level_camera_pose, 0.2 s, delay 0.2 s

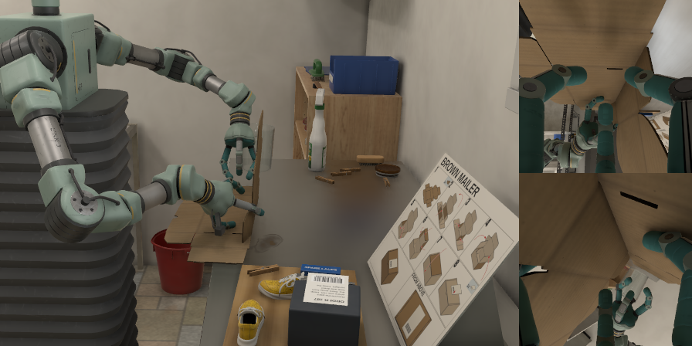R -31 553 1459, 59 50 64, -77 11 63, 88, tips 0 -53 147, 42 25 147, -46 27 147. L -49 534 1698, 2 83 -55, 87 26 42, 45, tips 0 31 147, 26 -15 147, -26 -15 147. Base. Camera 1487, 1 30 95, 100 -2 0
R492638615559550564423511563088t500500500i500500500m500500500 L488633674502583445587526542045t500500500i500500500m500500500 B500500500

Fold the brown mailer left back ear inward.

R492640615559550563423512563099t500501500i519503499 L500636673497583444593523528046i501500499
